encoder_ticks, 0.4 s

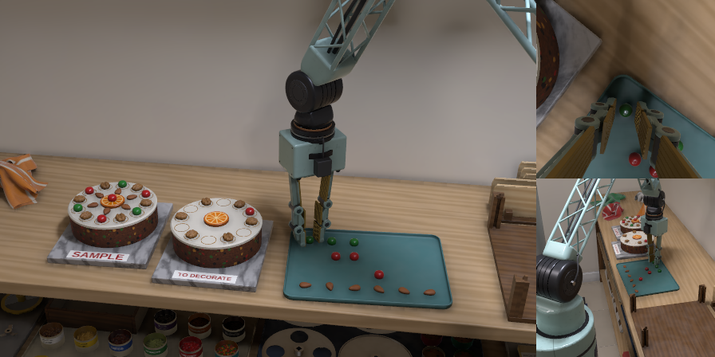R joints -50 46 104 0 30 20, 529 592 30, 0 0 -100, 50 -87 0, 31. Torso joints 157. Camera -780 504 883, 87 12 -48, 13 -99 0
1480,2573,3229,2048,2390,2275,31,157

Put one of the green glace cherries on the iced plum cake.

1480,2573,3229,2048,2388,2271,16,157
